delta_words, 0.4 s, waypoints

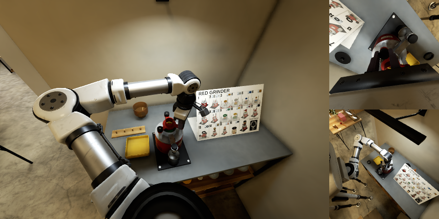R 81 431 350, 0 100 0, -45 0 -89, 26. Base. Head 4 44. Camera 629, 0 69 72, 100 0 0

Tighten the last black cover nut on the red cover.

R right 0 cw 51 close 3 B501500500 E496501
